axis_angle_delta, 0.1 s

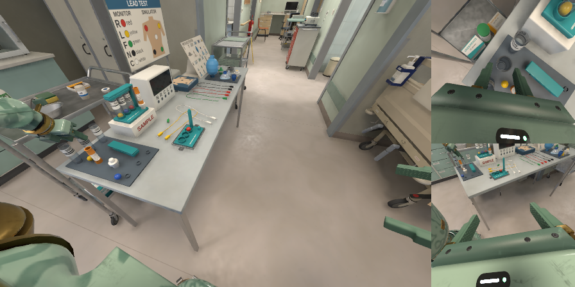R 416 -215 257, 36 82 -45, 93 -32 17, 110. L 360 713 104, 42 25 -87, 49 -87 -1, 44. Base. Camera 186 32 492, 66 28 -70, 39 -92 0

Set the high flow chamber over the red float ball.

right position: 0.0 0.0 0.0
left position: 1.1 0.6 -2.1; rotation: 0.79 -0.51 0.35 0.2
base: 0.0 0.0 0.0
